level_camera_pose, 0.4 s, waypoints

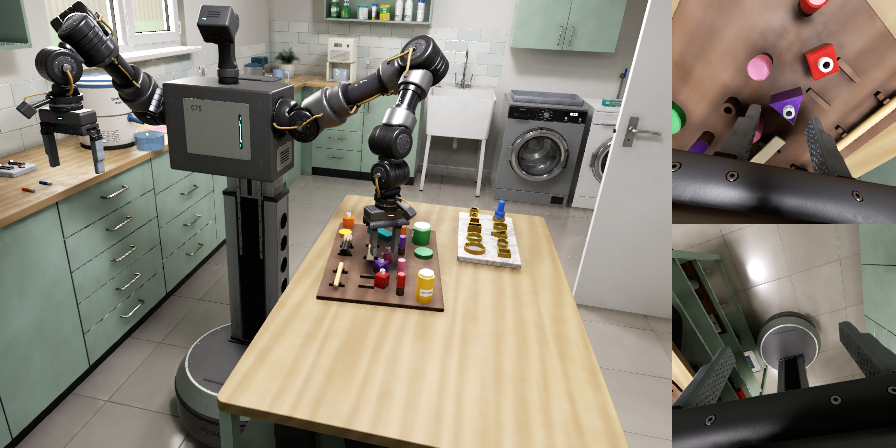R -561 341 1065, 0 100 0, -96 0 29, 110. L 145 581 1174, 0 100 0, -94 0 -33, 49. Base. Camera 665, 1 40 92, 100 -3 0
R360585516500600500404500529110 L536645543500600500406500467049 B500500500

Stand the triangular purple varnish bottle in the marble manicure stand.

L537655543500600500406500467049
